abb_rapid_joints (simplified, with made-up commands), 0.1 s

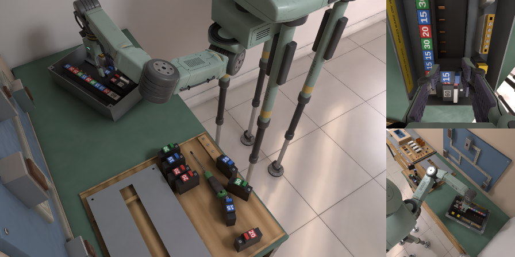R joints -25 111 77 108 65 95 -17, 591 -249 118, 0 0 -100, -94 -33 0, 39. Torso joints 560. Base. Camera 792 680 923, -32 -51 -80, -84 54 -1
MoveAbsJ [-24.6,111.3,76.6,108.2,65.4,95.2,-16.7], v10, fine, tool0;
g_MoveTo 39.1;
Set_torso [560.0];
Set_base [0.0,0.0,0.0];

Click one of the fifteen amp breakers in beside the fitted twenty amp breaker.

MoveAbsJ [-24.8,109.9,78.6,110.1,67.5,93.2,-17.2], v150, fine, tool0;
g_MoveTo 30.1;
